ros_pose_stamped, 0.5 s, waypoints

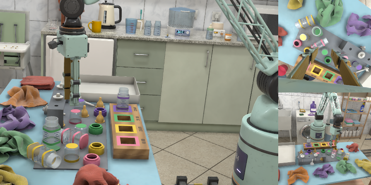R 838 26 188, -1 -1 -100, 37 -93 1, 63. Base. Camera 732 1453 683, -10 -95 -31, -99 8 8
pose: {position: {x: 0.8380, y: 0.0256, z: 0.1882}, orientation: {x: 0.982, y: 0.188, z: -0.008, w: 0.005}}
gripper: {position: 0.0626}
base: {forward: 0.0000, left: 0.0000, turn_left: 0.000}

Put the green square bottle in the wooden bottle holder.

pose: {position: {x: 0.8982, y: 0.1044, z: 0.1626}, orientation: {x: 0.982, y: 0.189, z: -0.001, w: 0.001}}
base: {forward: 0.0000, left: 0.0002, turn_left: 0.000}
